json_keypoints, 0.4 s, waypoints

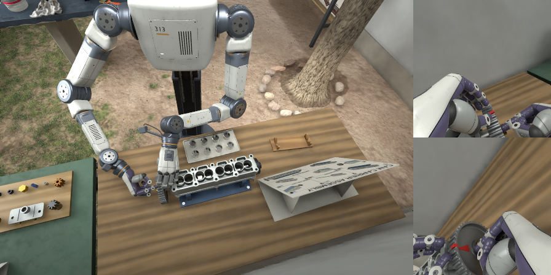R 556 -91 107, -2 99 -12, 87 -5 -49, 0, tips 21 44 80, 18 44 123, 6 44 75, -10 40 66, -23 38 59. L 553 -63 174, 45 -28 -85, -89 -21 -40, 12, tips 16 -34 124, 21 -61 126, 4 -61 125, -12 -62 122, -28 -64 109. Base. Camera 795 109 950, -49 1 -87, 0 100 1
{"right": {"points": [558.2, -210.1, 122.1, 547.6, -90.6, 112.0, 565.1, -91.6, 102.2], "thumb": [21.0, 43.8, 80.3], "index": [17.8, 44.5, 123.3], "middle": [6.0, 43.8, 74.6], "ring": [-10.0, 39.8, 66.3], "little": [-22.5, 38.4, 59.3]}, "left": {"points": [499.5, -29.3, 275.6, 538.9, -66.5, 167.3, 567.6, -59.7, 180.2], "thumb": [15.5, -33.6, 124.4], "index": [20.9, -60.7, 125.6], "middle": [4.1, -60.9, 125.5], "ring": [-12.4, -61.5, 121.8], "little": [-27.9, -63.7, 109.2]}, "base": [0.0, 0.0, 0.000]}

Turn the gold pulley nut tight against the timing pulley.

{"right": {"points": [577.3, -206.2, 113.8, 566.7, -86.7, 103.7, 584.1, -87.6, 94.0], "thumb": [21.4, 44.4, 80.3], "index": [17.0, 48.9, 124.9], "middle": [5.9, 43.5, 74.6], "ring": [-10.1, 39.7, 66.2], "little": [-22.5, 38.4, 59.2]}, "left": {"points": [502.4, -28.6, 267.5, 537.2, -65.9, 156.9, 574.1, -57.3, 173.3], "thumb": [10.5, -24.5, 126.0], "index": [20.9, -61.1, 125.6], "ring": [-12.4, -61.5, 121.1], "little": [-27.8, -63.6, 109.2]}}
